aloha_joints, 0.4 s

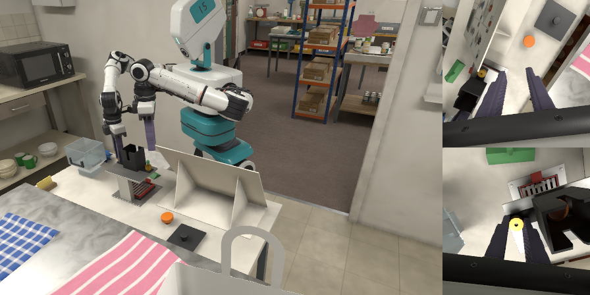R joints 112 10 -117 80 -64 73 65, 495 -32 155, 0 0 -100, 6 100 0, 24. L joints 111 42 -84 89 -74 110 -161, 469 230 317, 0 0 -100, 53 85 0, 36. Torso joints 317. Base. Camera 889 1083 810, -57 -66 -48, -76 66 0
[1.931, 0.737, -1.466, 1.559, -1.293, 1.913, -2.815, 0.28, 1.960, 0.177, -2.033, 1.403, -1.109, 1.279, 1.132, 0.19, 0.317, 0.000, 0.000, 0.000]

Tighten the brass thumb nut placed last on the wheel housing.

[1.931, 0.737, -1.465, 1.560, -1.292, 1.913, -2.814, 0.28, 2.039, 0.136, -2.149, 1.411, -0.993, 1.201, 1.961, 0.00, 0.317, 0.000, 0.000, 0.000]
